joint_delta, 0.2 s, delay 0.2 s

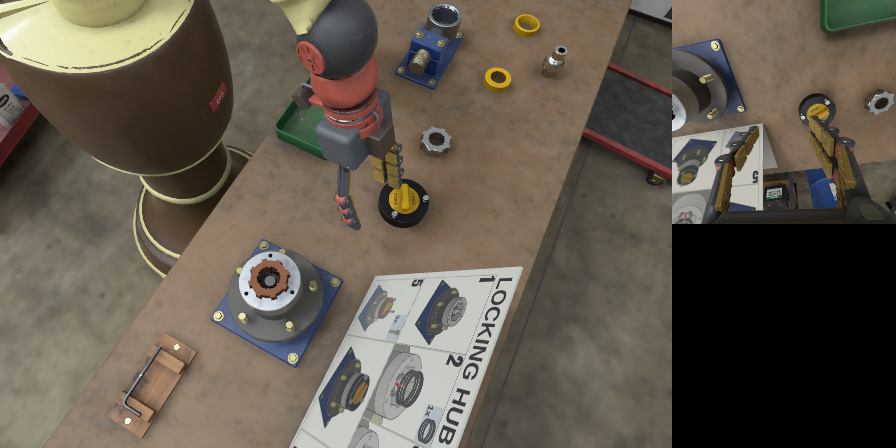R joints 18 10 37 98 1 21 -4, 577 -178 130, 24 -7 -97, 27 96 -1, 81. Torso joints 259. Camera 629 -487 726, -13 38 -91, 94 35 1

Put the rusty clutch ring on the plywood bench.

R612498460482499626474496
